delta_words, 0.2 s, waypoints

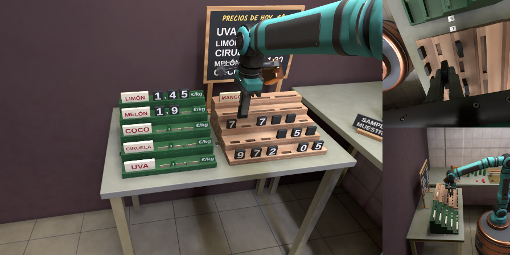R 177 406 696, 0 100 0, -18 0 98, 10. Camera 526, 1 57 82, 100 -2 0

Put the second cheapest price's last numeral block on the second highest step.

R left 64 up 16 away 17 tipleft 1 close 10
